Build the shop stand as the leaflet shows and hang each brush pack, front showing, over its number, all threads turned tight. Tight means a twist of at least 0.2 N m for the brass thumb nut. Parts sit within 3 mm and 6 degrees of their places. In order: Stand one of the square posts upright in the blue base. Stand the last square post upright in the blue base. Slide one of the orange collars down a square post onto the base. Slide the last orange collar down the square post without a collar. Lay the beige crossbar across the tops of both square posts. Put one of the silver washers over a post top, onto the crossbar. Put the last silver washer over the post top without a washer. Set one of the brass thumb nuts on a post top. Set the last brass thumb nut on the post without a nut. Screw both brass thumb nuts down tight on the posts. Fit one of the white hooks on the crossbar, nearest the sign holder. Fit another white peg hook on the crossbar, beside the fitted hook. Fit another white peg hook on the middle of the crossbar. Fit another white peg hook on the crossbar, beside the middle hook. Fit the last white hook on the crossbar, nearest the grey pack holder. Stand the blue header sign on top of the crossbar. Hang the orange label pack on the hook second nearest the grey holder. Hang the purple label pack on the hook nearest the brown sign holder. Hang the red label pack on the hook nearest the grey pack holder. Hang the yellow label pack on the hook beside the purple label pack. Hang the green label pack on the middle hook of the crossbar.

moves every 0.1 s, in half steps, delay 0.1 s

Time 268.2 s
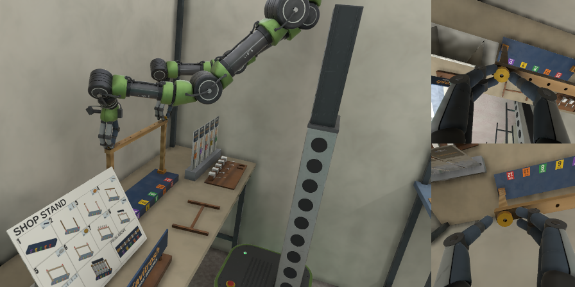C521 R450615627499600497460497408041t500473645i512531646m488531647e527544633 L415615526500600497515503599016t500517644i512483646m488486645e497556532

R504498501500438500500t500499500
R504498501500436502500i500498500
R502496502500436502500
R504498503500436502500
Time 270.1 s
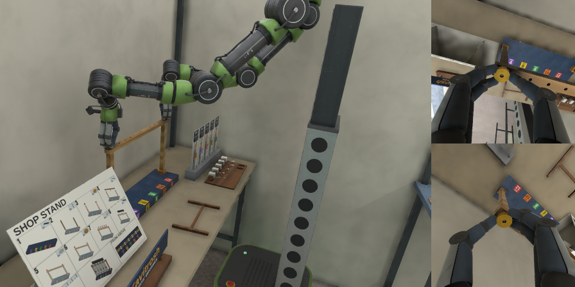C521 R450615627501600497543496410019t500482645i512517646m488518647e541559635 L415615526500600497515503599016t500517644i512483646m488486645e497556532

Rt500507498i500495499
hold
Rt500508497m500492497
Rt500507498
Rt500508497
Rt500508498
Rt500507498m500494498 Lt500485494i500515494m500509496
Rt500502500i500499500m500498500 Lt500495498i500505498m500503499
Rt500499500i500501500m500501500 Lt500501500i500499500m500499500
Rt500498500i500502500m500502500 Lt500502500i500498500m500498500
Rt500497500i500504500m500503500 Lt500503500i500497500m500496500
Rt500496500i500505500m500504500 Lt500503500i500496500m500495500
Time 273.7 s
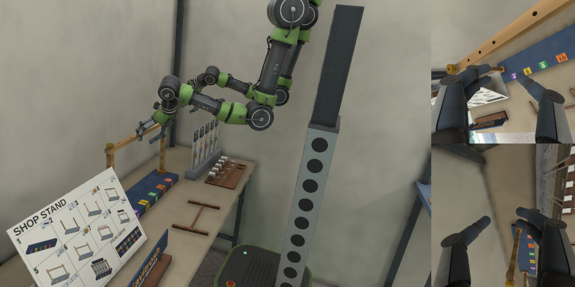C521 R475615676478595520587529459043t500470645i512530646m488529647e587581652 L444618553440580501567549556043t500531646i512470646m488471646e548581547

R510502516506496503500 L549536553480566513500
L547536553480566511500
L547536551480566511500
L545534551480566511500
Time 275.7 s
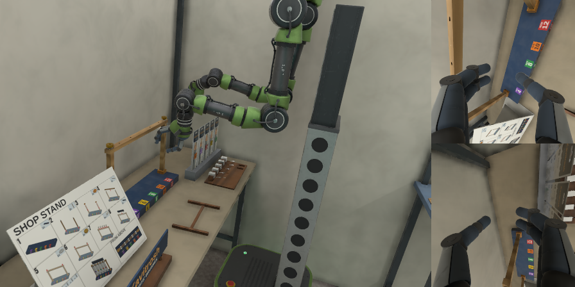C521 R477616679476594522587531463043t500470645i512530646m488529647e591581652 L458629570441575529576564488043t500531646i512470646m488471646e564582548

L540532544481560507500
L544534548481564509500
L546534549481566509500
L544534546481566509500
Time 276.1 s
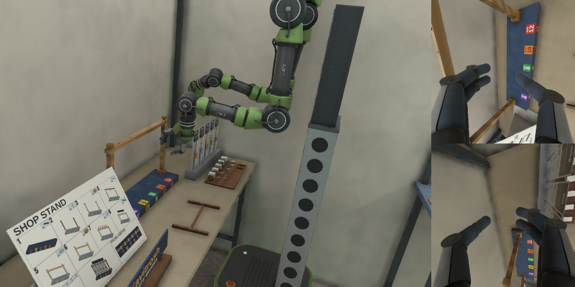C521 R477616679476594522587531463043t500470645i512530646m488529647e591581652 L464634577448576538566565461043t500531646i512470646m488471646e566581547

L544534546479566509500
L544534546479566509500
L544534546481566509500
L544534544481566509500
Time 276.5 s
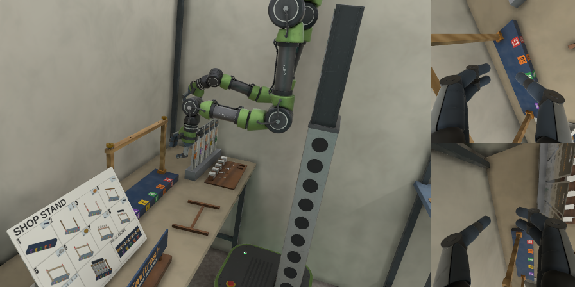C521 R477616679476594522587531463043t500470645i512530646m488529647e591581652 L471640585461579547541561432043t500531646i512470646m488471646e568581545

L544534544481566509500
L544534544481564509500
L544532544483564510500
L544532544482566512500
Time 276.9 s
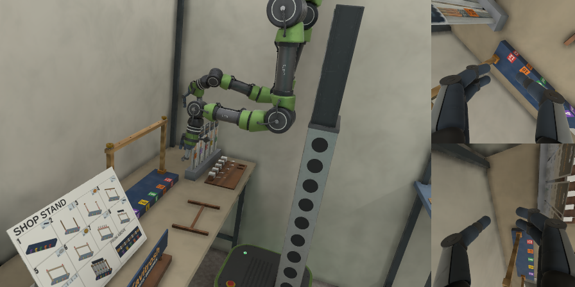C521 R477616679476594522587531463043t500470645i512530646m488529647e591581652 L479646593475583550508553416043t500531646i512470646m488471646e569581544

L547532543482566512500
L547532543482566512500
L547532543483564510500
L544530544483566510500
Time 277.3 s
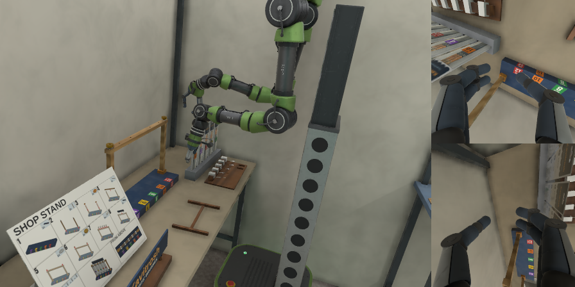C521 R477616679476594522587531463043t500470645i512530646m488529647e591581652 L487652601489587548471543415043t500531646i512470646m488471646e569581542

L544530544482566512500
L544530544482566512500
L544530544482564512500
L544530544482564512500
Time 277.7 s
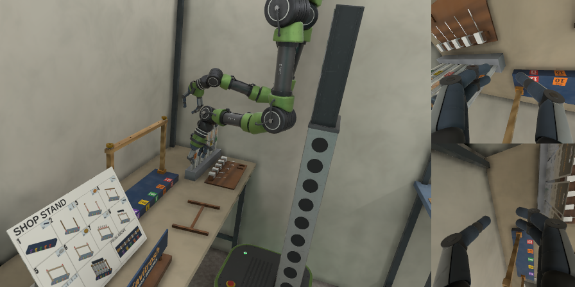C521 R477616679476594522587531463043t500470645i512530646m488529647e591581652 L494658608501592540437531429043t500531646i512470646m488471646e567581541

L544530544482566512500
L544530544482566512500
L544530546483566510500
L544528546483566510500
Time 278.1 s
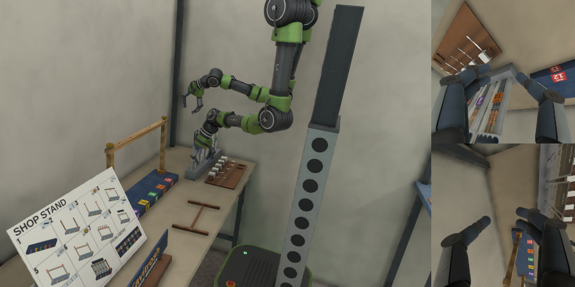C521 R477616679476594522587531463043t500470645i512530646m488529647e591581652 L502663615508596527412519456043t500531646i512470646m488471646e564581543

L542528548482564512500
L540528546482564512500
L536526547482562512500
L532524543484560510500
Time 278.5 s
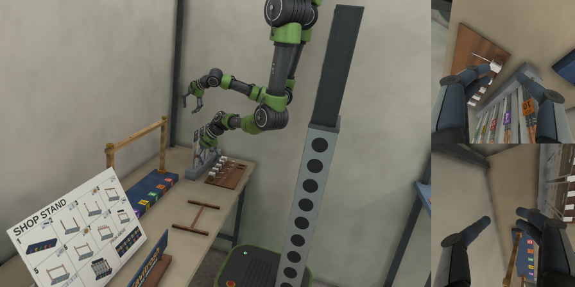C521 R477616679476594522587531463043t500470645i512530646m488529647e591581652 L509669623509599513401510491043t500531646i512470646m488471646e560582547

L527524540486552510500
L522524531489542509500
L515532522493528505500
L511538512495518503500
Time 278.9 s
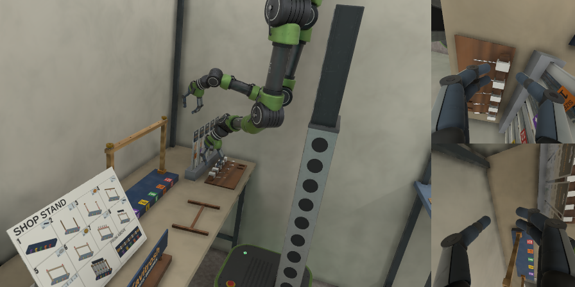C521 R477616679476594522587531463043t500470645i512530646m488529647e591581652 L513673630505600501403505522043t500531646i512470646m488471646e558581553

L505530505
hold
hold
hold
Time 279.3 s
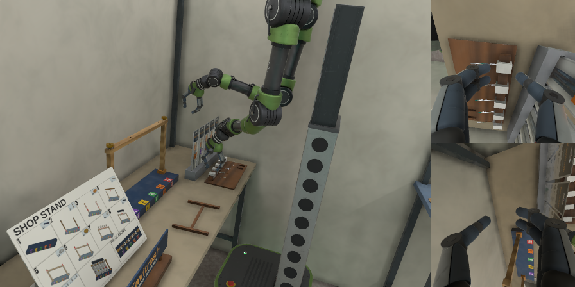C521 R477616679476594522587531463043t500470645i512530646m488529647e591581652 L514678632504600499405504530043t500531646i512470646m488471646e556581556

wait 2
L500512498502498498500
L498524498
L498532498
L500534500502500500500
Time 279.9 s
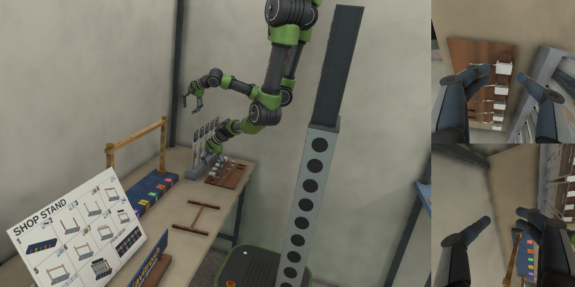C521 R477616679476594522587531463043t500470645i512530646m488529647e591581652 L514680632504600499404504529043t500531646i512470646m488471646e556581557

L500534498
L500532500
hold
L502510498
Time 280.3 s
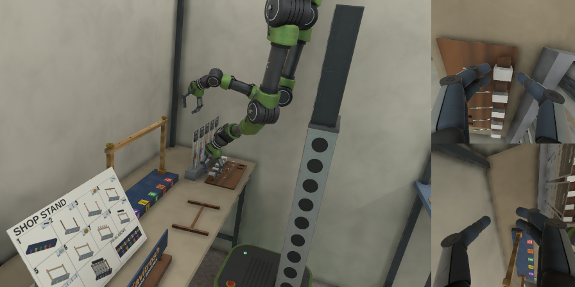C521 R477616679476594522587531463043t500470645i512530646m488529647e591581652 L514686632504600500404504529043t500531646i512470646m488471646e555581560

hold
Lt500495500i500504500m500504500
Li500510500m500505500
Lt500495500
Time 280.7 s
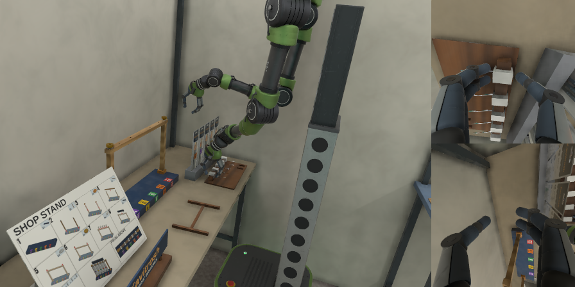C521 R477616679476594522587531463043t500470645i512530646m488529647e591581652 L514688632504600500404504529042t500530646i512471646m488471646e554581561

Lt500495500i500505500m500505500
Lt500495500i500499500m500505500
Lt500495500i500499500m500505500
Lt500497499i500504499m500501499
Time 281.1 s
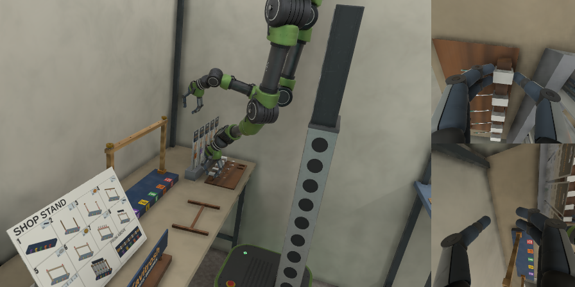C521 R477616679476594522587531463043t500470645i512530646m488529647e591581652 L514688632504600500404504529031t500524646i512477647m488477647e554581561

Lt500494498i500506499m500504499
L500496500t500492497i500509498m500506498
L500482500i500507498m500507498
L500466498t500492497i500508498m500508498
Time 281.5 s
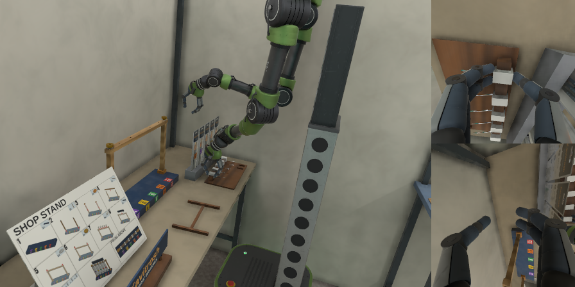C521 R477616679476594522587531463043t500470645i512530646m488529647e591581652 L514687632504600500404504529029t500523645i512477647m488477647e554581561

L502456498
L502458498
L502470498
hold
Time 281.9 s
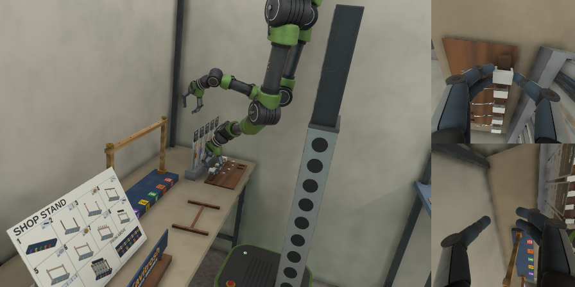C521 R477616679476594522587531463043t500470645i512530646m488529647e591581652 L514681632504600500404504529028t500523645i512478647m488477646e556581557

hold
hold
hold
hold
L497494495504492501500
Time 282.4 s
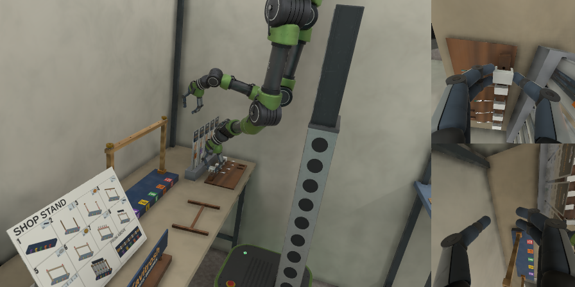C521 R477616679476594522587531463043t500470645i512530646m488529647e591581652 L514680632504600500404504529028t500523645i512478647m488477646e556581556

L491490489508482501500
L483484479514468502500
L477478475518456500500
L472474466522446501500
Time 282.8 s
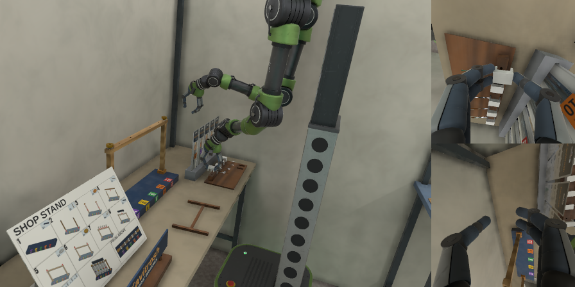C521 R477616679476594522587531463043t500470645i512530646m488529647e591581652 L512678630504600506402503518028t500523645i512478647m488477646e557581554

L468470465526440502500
L467470461526438504500
L467468461528436504500
L465468461528436504500
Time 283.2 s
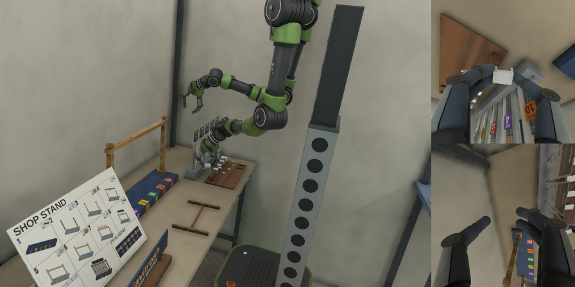C521 R477616679476594522587531463043t500470645i512530646m488529647e591581652 L506673624498598521401502483028t500523645i512478647m488477646e560582547

L465468461528436504500
L465466461528436504500
L465466463528438504500
L465466461528436504500
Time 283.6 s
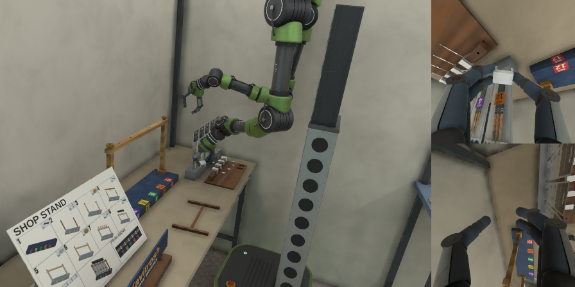C521 R477616679476594522587531463043t500470645i512530646m488529647e591581652 L500667618486593534415506448028t500523645i512478647m488477646e564581541

L465466463528436504500
L465466463527436506500
L463466463527438506500
L463464463527438506500
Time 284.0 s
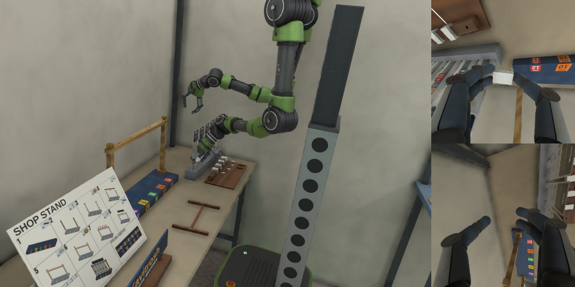C521 R477616679476594522587531463043t500470645i512530646m488529647e591581652 L493661612469586541440515422028t500523645i512478647m488477646e567581537

L465464463529436506500
L465464463529436508500
L465464463529436508500
L465464463527436508500
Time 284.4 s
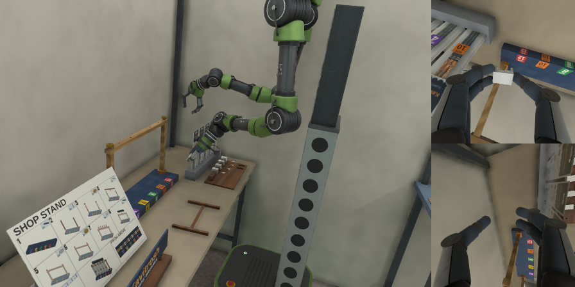C521 R477616679476594522587531463043t500470645i512530646m488529647e591581652 L486655606451577540471529409028t500523645i512478647m488477646e569580535

L464464465527438506500
L464464465527438506500
L464464465527436508500
L467464463527436508500
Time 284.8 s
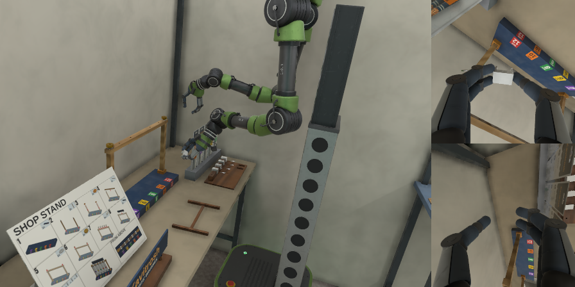C521 R477616679476594522587531463043t500470645i512530646m488529647e591581652 L479649599435569530504543410028t500523645i512478647m488477646e570580535

L467464463527436508500
L467464463527436508500
L466464465527436508500
L466464465527436508500
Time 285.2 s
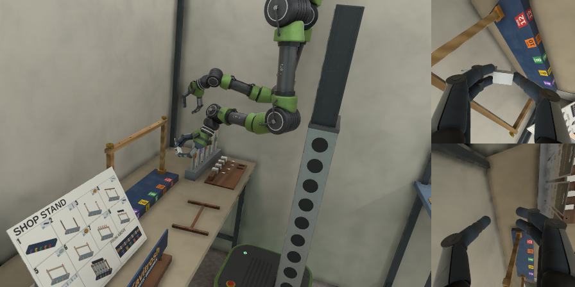C521 R477616679476594522587531463043t500470645i512530646m488529647e591581652 L473643592423562513534558426028t500523645i512478647m488478646e570580537

L466462465527436508500
L466462465527436508500
L468464467525440508500
L479474477517458506500
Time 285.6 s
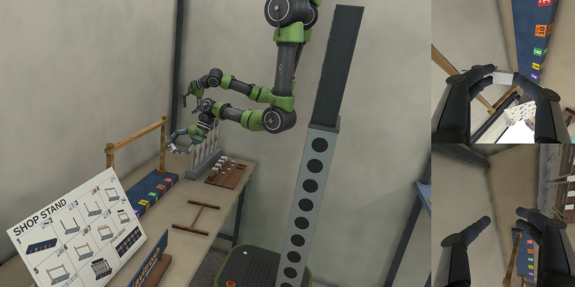C521 R477616679476594522587531463043t500470645i512530646m488529647e591581652 L467637586419558493554570453028t500523645i512478647m488478646e567581541

hold
hold
hold
hold
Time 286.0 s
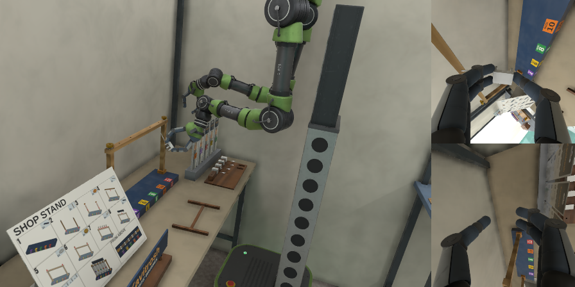C521 R477616679476594522587531463043t500470645i512530646m488529647e591581652 L465634584419557485559573465028t500523645i512478647m488478646e565581543

L489486488508478503500
L477474477517456506500
L466462469525440508500
L464460467525436508500
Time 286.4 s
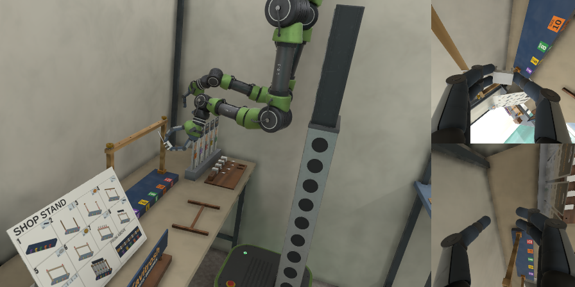C521 R477616679476594522587532463043t500470645i512530646m488529647e591581652 L462632581421557476561576479028t500523645i512478647m488478646e564581544

L464460465525436508500
L466460465525436510500
L466458465525436510500
L466458465525436510500
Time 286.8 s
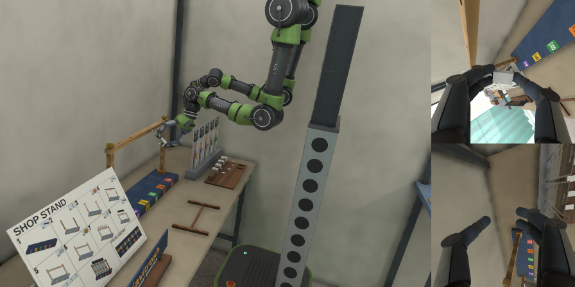C521 R477616679476594522587531463043t500470645i512530646m488529647e591581652 L456625575431558457559580514028t500523645i512478647m488478646e558582549

L464460465525436510500
L464460465525436510500
L464462465525436508500
L464462465525436508500
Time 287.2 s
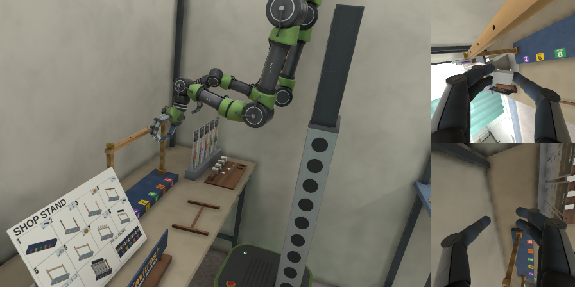C521 R477616679476594522587531463043t500470645i512530646m488529647e591581652 L450619569448563442543578546028t500523645i512478647m488478646e549581553

L465464463525434510500
L463466463523434509500
L463468461523434509500
L463470463523436509500t500493499i500508498
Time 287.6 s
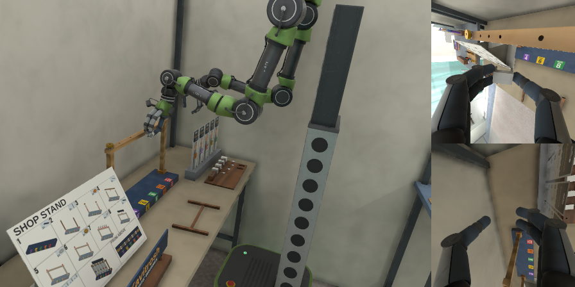C521 R477616679476594522587531463043t500470645i512530646m488529647e591581652 L444613562469570435516571569028t500523645i512478647m488478646e539579556

L463472463523436509500
L463474463523436509500
L463476463525436510500
L463480463525436510500
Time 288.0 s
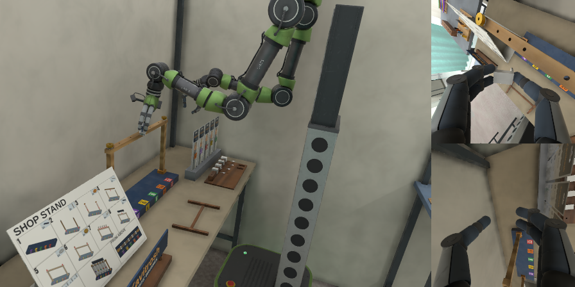C521 R477616679476594522587531463043t500470645i512530646m488529647e591581652 L438609556490578438484561578028t500524646i512479647m488478646e529576556

L461484462523436509500
L461486462523436507500
L461488462523436507500
L461490462525436508500
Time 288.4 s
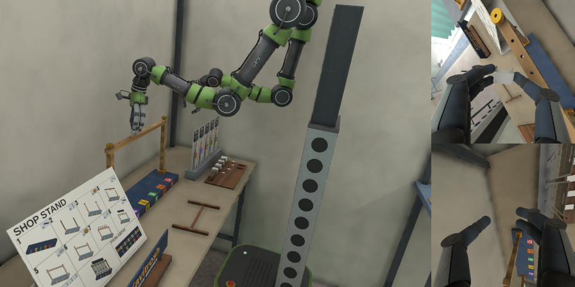C521 R477616679476594522587531463043t500470645i512530646m488529647e591581652 L431606550508586449452548573028t500524646i512479647m488478646e519572554

L459494462523436507500
L459498464523436507500
L460500466523438507500
L464502469521442507500
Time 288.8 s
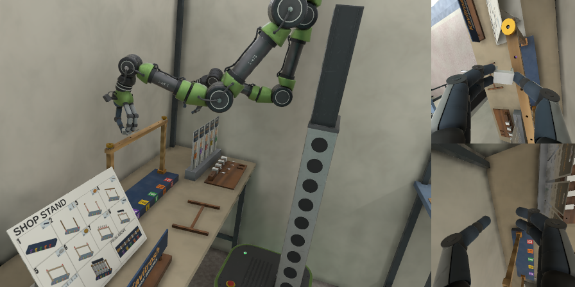C521 R477616679476594522587531463043t500470645i512530646m488529647e591581652 L424606544521592468425537555028t500524646i512479647m488478646e511568550

L469506474519450507500
L475512478513460506500
L484524486510474503500
L493534491506484503500
